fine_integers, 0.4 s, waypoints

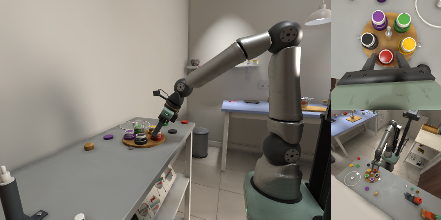R 516 44 49, 51 11 -85, 21 -98 0, 58. Base. Camera 228 657 288, 36 -91 -21, -93 -37 -1
51589,4386,4850,-29554,-3092,-8316,5759,0,0,0

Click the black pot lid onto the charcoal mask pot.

50504,-934,6903,-30060,-1419,-8065,5758,-8,1,0
